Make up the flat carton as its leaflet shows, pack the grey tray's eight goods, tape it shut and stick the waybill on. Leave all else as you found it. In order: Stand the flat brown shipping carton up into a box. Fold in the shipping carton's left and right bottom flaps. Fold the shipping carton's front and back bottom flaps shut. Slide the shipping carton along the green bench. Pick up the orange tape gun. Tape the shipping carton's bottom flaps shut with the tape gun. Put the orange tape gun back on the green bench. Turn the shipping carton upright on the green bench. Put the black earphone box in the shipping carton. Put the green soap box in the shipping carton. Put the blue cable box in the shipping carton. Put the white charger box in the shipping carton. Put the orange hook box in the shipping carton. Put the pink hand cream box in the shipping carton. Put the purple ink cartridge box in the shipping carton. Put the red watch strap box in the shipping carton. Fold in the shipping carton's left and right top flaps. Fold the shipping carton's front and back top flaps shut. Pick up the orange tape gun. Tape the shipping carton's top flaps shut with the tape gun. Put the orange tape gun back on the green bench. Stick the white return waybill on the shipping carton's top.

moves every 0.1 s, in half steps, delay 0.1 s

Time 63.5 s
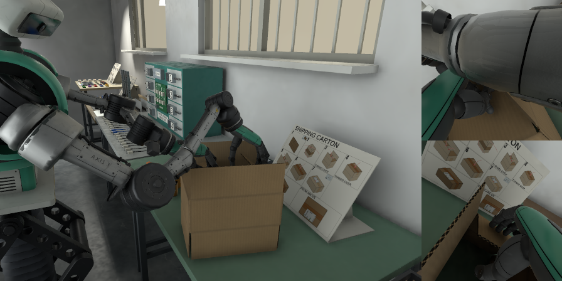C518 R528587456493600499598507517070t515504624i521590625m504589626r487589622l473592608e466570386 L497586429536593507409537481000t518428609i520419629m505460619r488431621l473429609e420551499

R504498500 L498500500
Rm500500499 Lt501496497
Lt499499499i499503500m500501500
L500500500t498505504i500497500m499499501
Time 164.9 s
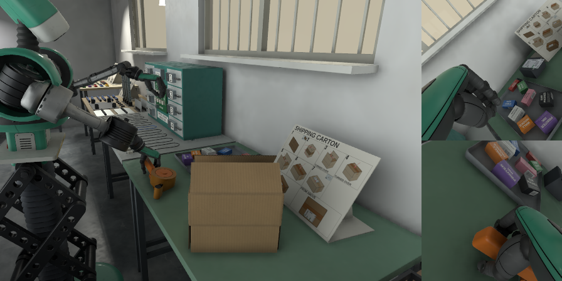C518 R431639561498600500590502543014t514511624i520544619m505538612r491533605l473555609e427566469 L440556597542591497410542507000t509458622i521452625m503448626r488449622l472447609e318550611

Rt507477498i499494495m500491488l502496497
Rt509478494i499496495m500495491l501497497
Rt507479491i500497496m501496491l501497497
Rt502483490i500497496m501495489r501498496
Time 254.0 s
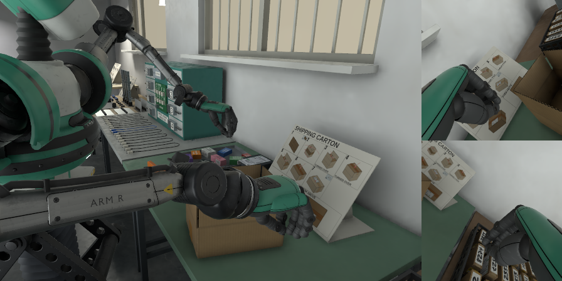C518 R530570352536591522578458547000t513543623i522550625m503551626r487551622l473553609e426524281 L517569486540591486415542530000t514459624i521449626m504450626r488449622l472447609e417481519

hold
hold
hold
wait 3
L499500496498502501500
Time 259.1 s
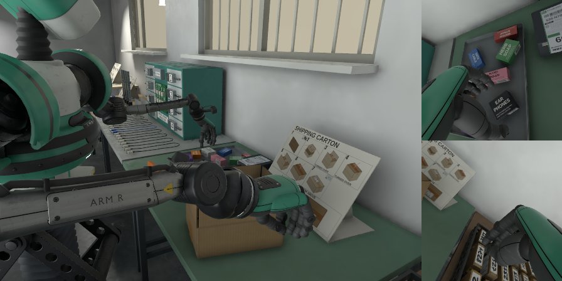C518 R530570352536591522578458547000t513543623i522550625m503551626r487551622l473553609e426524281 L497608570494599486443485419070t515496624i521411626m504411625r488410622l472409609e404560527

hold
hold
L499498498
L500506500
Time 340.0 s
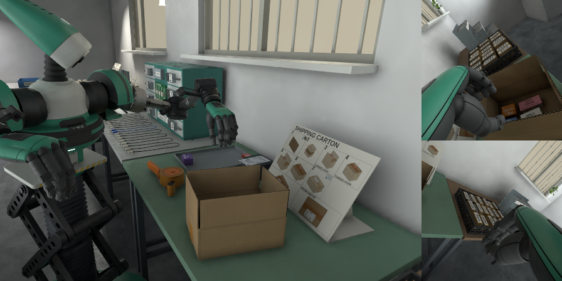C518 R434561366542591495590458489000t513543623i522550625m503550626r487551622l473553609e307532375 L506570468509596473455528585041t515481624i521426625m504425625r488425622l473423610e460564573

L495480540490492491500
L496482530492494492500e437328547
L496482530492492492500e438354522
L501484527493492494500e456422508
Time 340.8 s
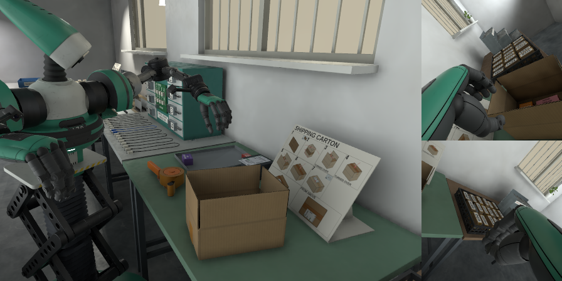C518 R434561366542591495590458489000t513543623i522550625m503550626r487551622l473553609e307532375 L505564482523591464451542576041t515481624i521426625m504425625r488425622l473423610e441524591

hold
hold
hold
hold
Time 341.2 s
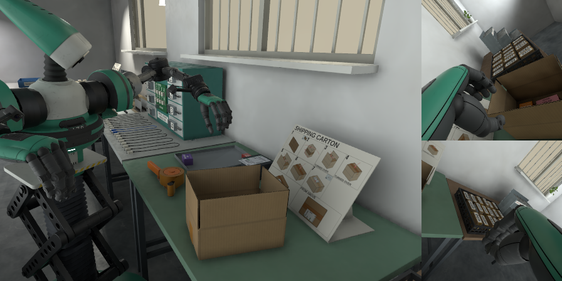C518 R434561366542591495590458489000t513543623i522550625m503550626r487551622l473553609e307532375 L505564482523591465451542576041t515481624i521426625m504425625r488425622l473423610e441524591

E504498
E524491
E554480
E582470
E593465
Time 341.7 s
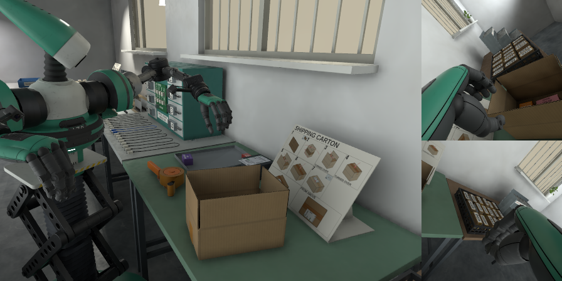C518 R434561366542591495590458489000t513543623i522550625m503550626r487551622l473553609e307532375 L505564482523591465451542576041t515481624i521426625m504425625r488425622l473423610e441524591

E581470
E552481
hold
hold
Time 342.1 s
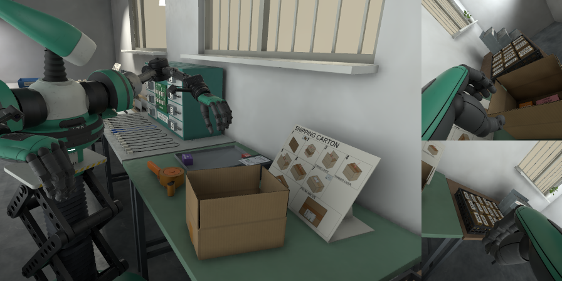C518 R434561366542591495590458489000t513543623i522550625m503550626r487551622l473553609e307532375 L505564482523591465451542576041t515481624i521426625m504425625r488425622l473423610e441524591

hold
hold
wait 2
L486514542504506501500t500503500i500496500m500497500r500497500l499497500
L475528583507512504500t500509500i500491500m500492500r500491500l499491500
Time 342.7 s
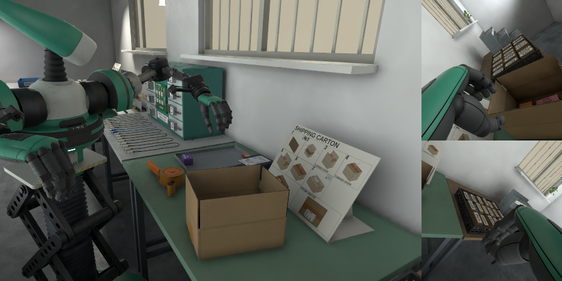C518 R434561366542591495590458489000t513543623i522550625m503550626r487551622l473553609e307532375 L505564482523591465451542576041t515481624i521426625m504425625r488425622l473423610e441524591

L474530603506512503500t500514500i500486500m500487500r500486500l500487499
L471534603507514504500t500517500i500484500m500484500r500484499l500486497
L472538602507514504500t500514500i500487500m500487500r500487499l500490497
L472538599506512505500t500508500
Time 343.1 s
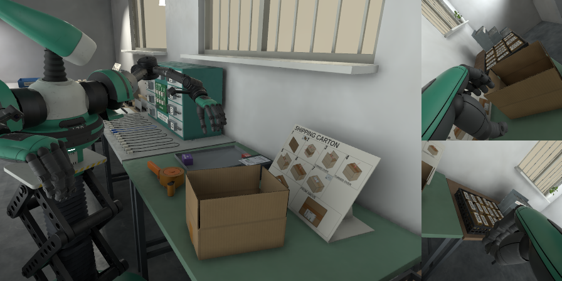C518 R434561366542591495590458489000t513543623i522550625m503550626r487551622l473553609e307532375 L499570501518593468456537582069t515495624i521411626m504411626r488410622l472408608e425524598

L472538599506512505500l500497499
L471540600507512504500
L472542602506510503500
L472542602506510503500
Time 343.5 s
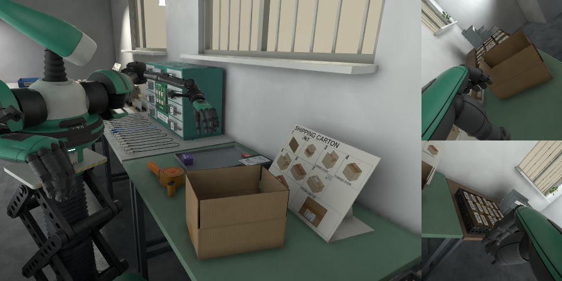C518 R434561366542591495590458489000t513543623i522550625m503550626r487551622l473553609e307532375 L493579523514594470463533587084t515503624i521404626m504404626r488403621l472403606e410530602

L473542600506510503500
L472544599504508504500
L471544600504508504500
L471544600506508503500
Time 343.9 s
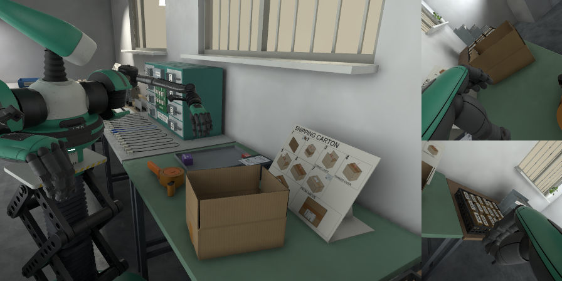C518 R434561366542591495590458489000t513543623i522550625m503550626r487551622l473553609e307532375 L487588544510595472468530590084t515503624i521404626m504404626r488403621l472403606e399534603

L471544600506506503500
L472544599506506503500
L472544599506506503500e493504499
L469546599504506501500e497506500
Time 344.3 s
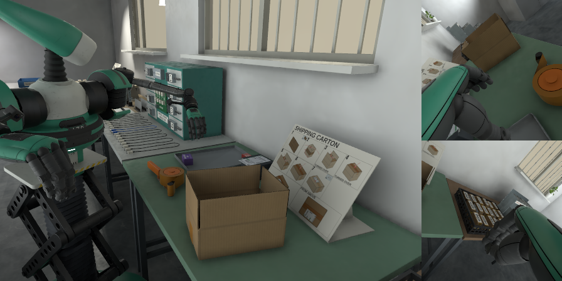C518 R434561366542591495590458489000t513543623i522550625m503550626r487551622l473553609e307532375 L481598565508596474472527592084t515503624i521404626m504404626r488403621l472403606e394537602

L469546599504506501500
L472542590504506501500
L483526557
hold
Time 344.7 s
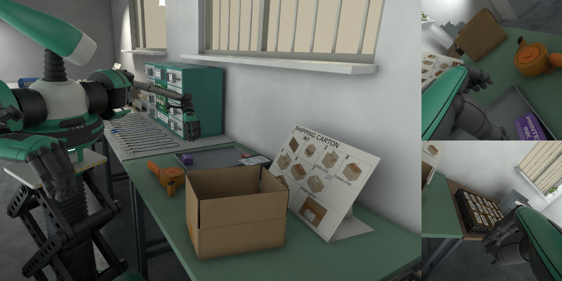C518 R434561366542591495590458489000t513543623i522550625m503550626r487551622l473553609e307532375 L474607586507597476476525594084t515503624i521404626m504404626r488403621l472403606e394539602

hold
hold
L500500500
hold
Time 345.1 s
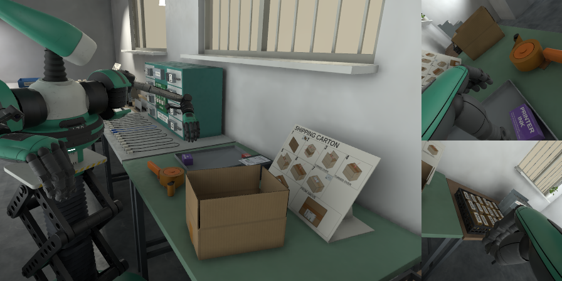C518 R434561366542591495590458489000t513543623i522550625m503550626r487551622l473553609e307532375 L473609589506597477476524594084t515503624i521404626m504404626r488403621l472403606e394540603

hold
L501502501
hold
hold
hold
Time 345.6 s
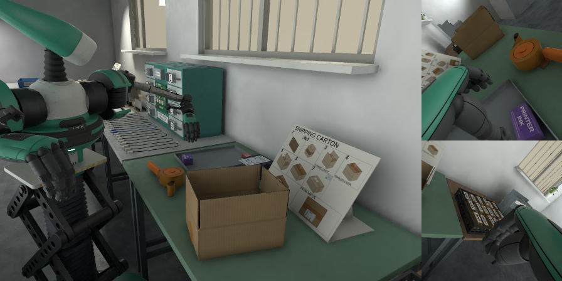C518 R434561366542591495590458489000t513543623i522550625m503550626r487551622l473553609e307532375 L473609589506597477476524594084t515503624i521404626m504404626r488403621l472403606e394540603

L492542503
L483584504
L486592503
L492578503
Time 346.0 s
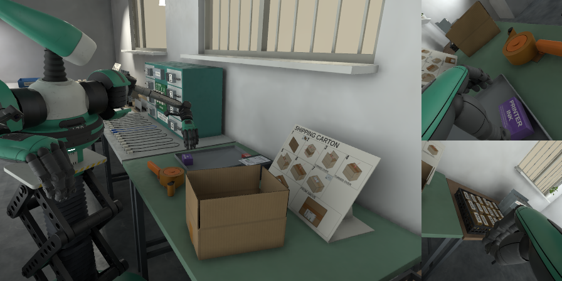C518 R434561366542591495590458489000t513543623i522550625m503550626r487551622l473553609e307532375 L471621589506597477476524594084t515503624i521404625m504404626r488403621l472403606e395543603

L494564500
L499550499
L500528500
L500510500
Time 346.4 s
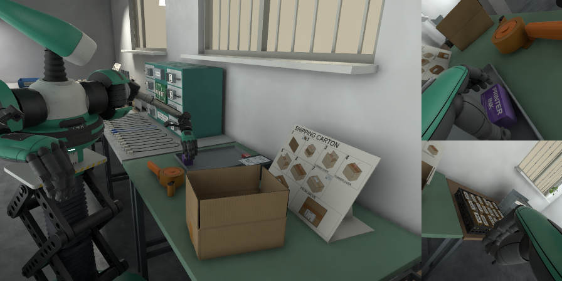C518 R434561366542591495590458489000t513543623i522550625m503550626r487551622l473553609e307532375 L471633589506597477476524594084t515503624i521404625m504404626r488403621l472403606e399549603

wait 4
L500498500
hold
L500498500
hold
hold
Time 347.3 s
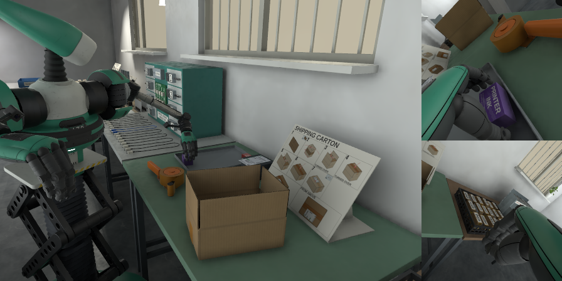C518 R434561366542591495590458489000t513543623i522550625m503550626r487551622l473553609e307532375 L471634589506597477476524594084t515503624i521404625m504404626r488403621l472403606e399550603

Lt500497500i500502500m500502500r500504500l500501500
Lt500492500i500508500m500508500r500509500l500505502
Lt500489500i500511500m500511500r500511500l500507503
Lt500496500i500502500m500501500r500504500
Lt500490500i500503500m500501499r500502500l500505502
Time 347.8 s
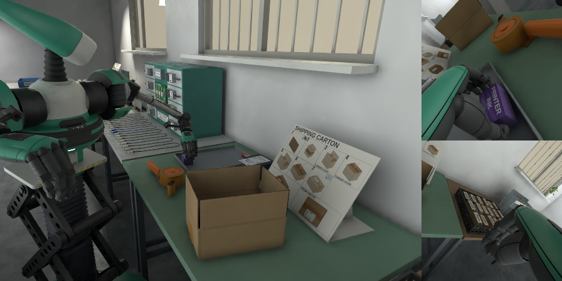C518 R434561366542591495590458489000t513543623i522550625m503550626r487551622l473553609e307532375 L471634589506597477476524594069t515496624i521412625m504412626r488412621l472408608e399550603

Lt500483500i500506501m500502500r500502500
Lt500483499i500508500
Lt500482499i500510500m501506500r500504500l500503500
Lt500483499
hold
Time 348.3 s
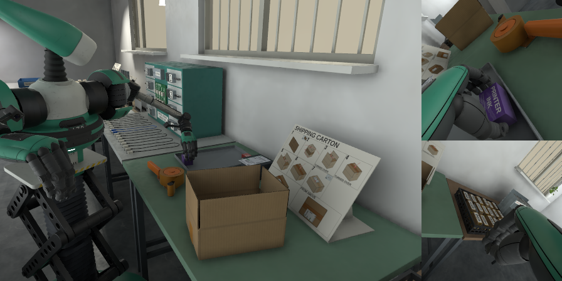C518 R434561366542591495590458489000t513543623i522550625m503550626r487551622l473553609e307532375 L471634589506597477476524594067t516493625i521411626m504411626r487411621l472413610e399550603

Lm500505499
hold
L500494500
L500470500
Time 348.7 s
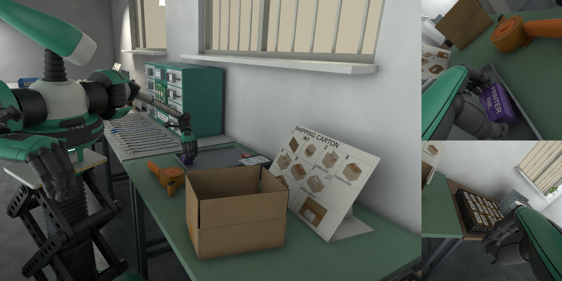C518 R434561366542591495590458489000t513543623i522550625m503550626r487551622l473553609e307532375 L471634589506597477476524594067t516493625i521412626m504412625r487411621l472414609e399550603

L501446501500502500500e489472501
L513440504500510500500e511472502
L529448510499518501500
L543472515499526501500
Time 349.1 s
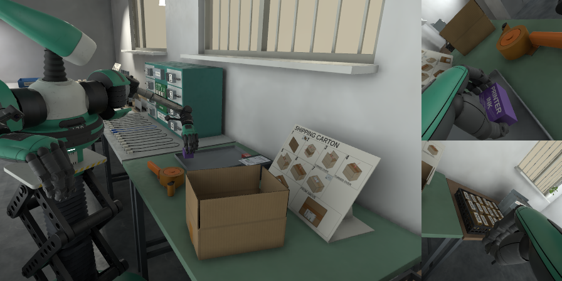C518 R434561366542591495590458489000t513543623i522550625m503550626r487551622l473553609e307532375 L472623590505597477481524595067t516493625i521412626m504412625r487412621l472414609e399545603

L550496519500530500500
L542522516500526500500
L529538510500518500500
L514542505501510499500
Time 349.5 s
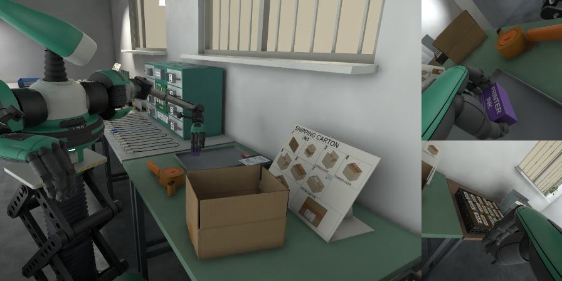C518 R434561366542591495590458489000t513543623i522550625m503550626r487551622l473553609e307532375 L481624594500597476499524597067t516493625i521412626m504412625r487412621l472414609e415547603

L504540501
L499534501
L499526501
hold
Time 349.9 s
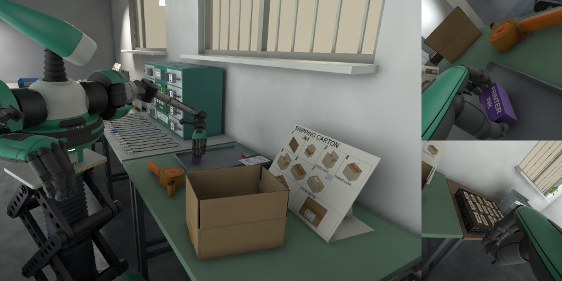C518 R434561366542591495590458489000t513543623i522550625m503550626r487551622l473553609e307532375 L482632594500597476502524597067t516493625i521412626m504412625r487412621l472414609e422550601

L500504500
L500500500e497506500
Le497504500
hold
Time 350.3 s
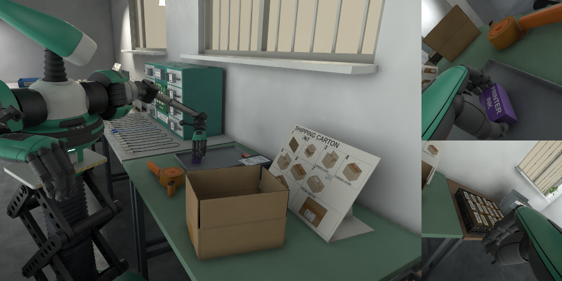C518 R434561366542591495590458489000t513543623i522550625m503550626r487551622l473553609e307532375 L483633594500597476503524597067t516493625i521412626m504412625r487412621l472414609e423551601

Lt499487499i500507500m500503500r501503500
Lt500496500i500502500m500501500r500501500
Lt500501500i500499500m500499500r500499500
Lt500501500i500498500r500498500l500498500
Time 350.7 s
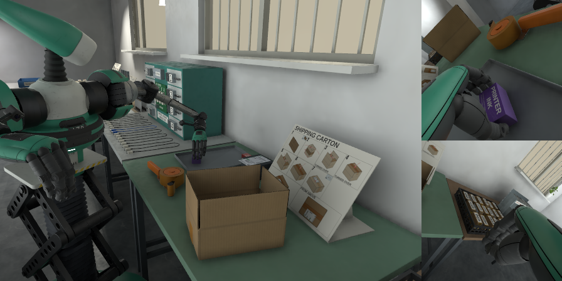C518 R434561366542591495590458489000t513543623i522550625m503550626r487551622l473553609e307532375 L482634594500597476502524597068t516495624i521412625m504411625r488411621l472414609e422551601

Lt500501500i500498500m500498500r500498500l500497500
Lt500502500i500498500m500497500r500497500l500497500
Lt500503500i500497500m500496500r500496500l500498499
Lt500503500l500498499
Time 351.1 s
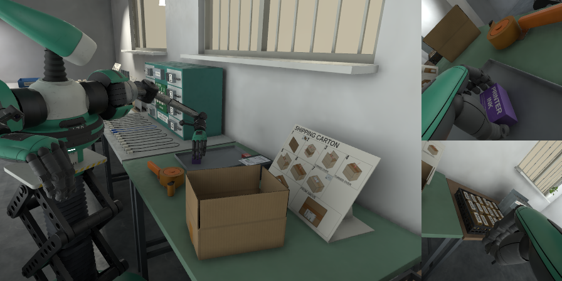C518 R434561366542591495590458489000t513543623i522550625m503550626r487551622l473553609e307532375 L483633594500597476502524597073t516497624i521409626m504408625r487408621l472411609e422551601

Li500499500m500499500l500495498
hold
Ll499494498
Lt499500500
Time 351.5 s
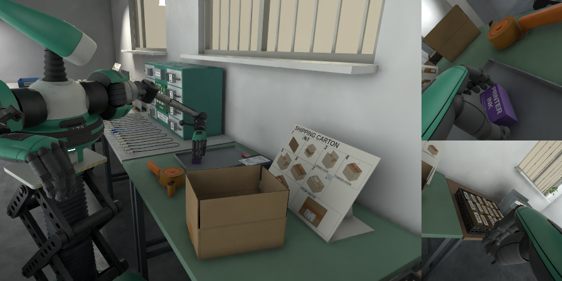C518 R434561366542591495590458489000t513543623i522550625m503550626r487551622l473553609e307532375 L482633594500597476502524597077t516499624i521407626m504407625r487406621l473409608e422551601

hold
hold
L500494500l500499500
L500464500
L500432500
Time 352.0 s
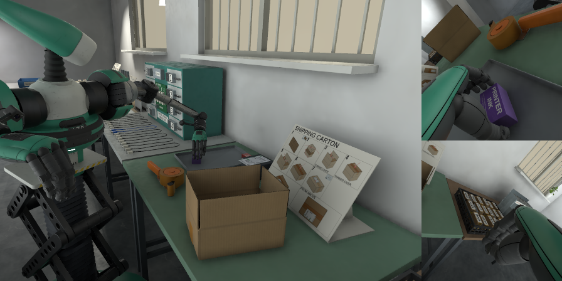C518 R434561366542591495590458489000t513543623i522550625m503550626r487551622l473553609e307532375 L483633594500597476502524597077t515499624i521407626m504407625r487406621l472406607e422551601

L506420500501498499500
L518426501504496496500
L552450502508490488500
L584478503513482480500
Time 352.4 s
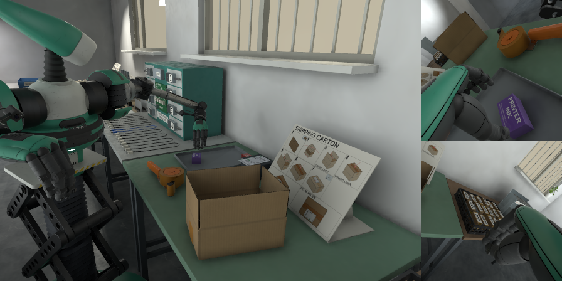C518 R434561366542591495590458489000t513543623i522550625m503550626r487551622l473553609e307532375 L484618594502597478501522598077t515499624i521407626m504407625r487406621l473406608e416547602

L599492504517478475500
L599494504519478474500
L601492502519478474500
L601492502519478474500
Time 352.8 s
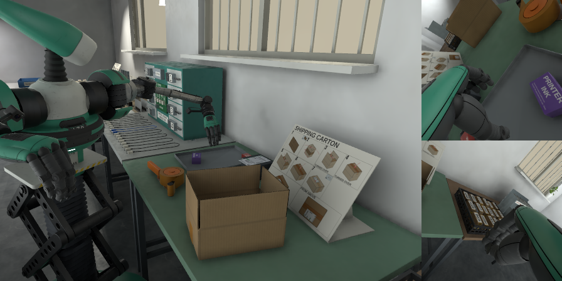C518 R434561366542591495590458489000t513543623i522550625m503550626r487551622l473553609e307532375 L505614596520598491490512599077t515499624i521407626m504407625r488406621l473406608e421547602

L599494504518478471500
L601494505518478471500
L602494504520478472500
L601496502520478472500
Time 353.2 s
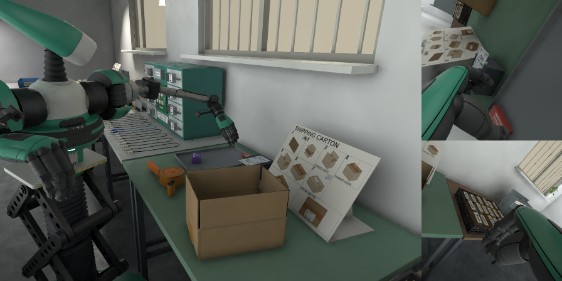C518 R434561366542591495590458489000t513543623i522550625m503550626r487551622l473553609e307532375 L527613597539592508475502597077t515499624i521407626m504407625r488406621l473406608e428547600

L601496502520478472500
L595494503517480475500
L560498503512486484500
hold
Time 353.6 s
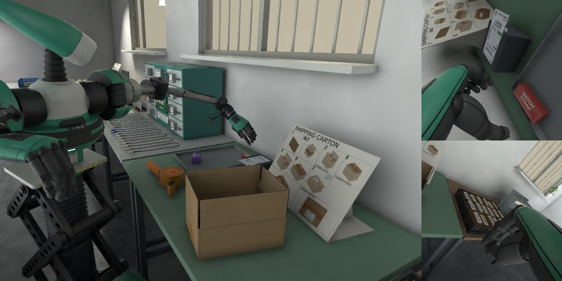C518 R434561366542591495590458489000t513543623i522550625m503550626r487551622l473553609e307532375 L549611599552581527460495592077t515499624i521407626m504407625r488406621l473406608e438547595

L501500501
hold
hold
Le496508499
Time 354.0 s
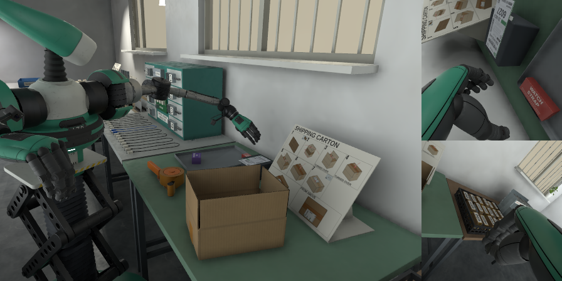C518 R434561366542591495590458489000t513543623i522550625m503550626r487551622l473553609e307532375 L552611599553579530457494590077t515499624i521407626m504407625r488406621l473406608e439547595

L500500500
Re500498500 Le493520502
L499498501
Le493524499
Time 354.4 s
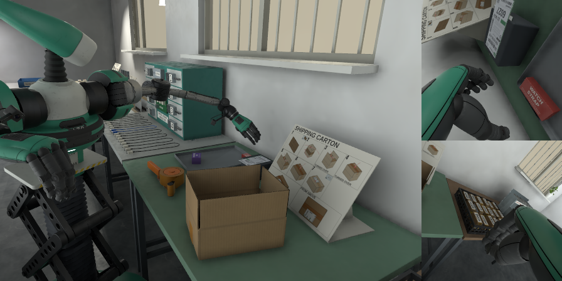C518 R434561366542591495590458489000t513543623i522550625m503550626r487551622l473553609e307532375 L552611599553579530457494590077t515499624i521407626m504407625r488406621l473406608e439549595

L499500501e493528499
L500498500e493528499
Le494528497
Le496532496
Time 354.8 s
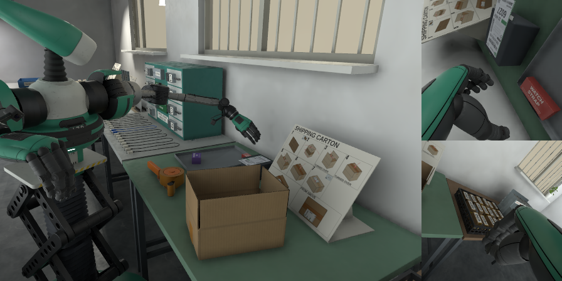C518 R434561366542591495590458489000t513543623i522550625m503550626r487551622l473553609e307532375 L552611599554579530458494590077t515499624i521407626m504407625r488406621l473406608e437554595

L501496501e495532493
Le497536492
Le498534490
L499500501501500499500e499540489
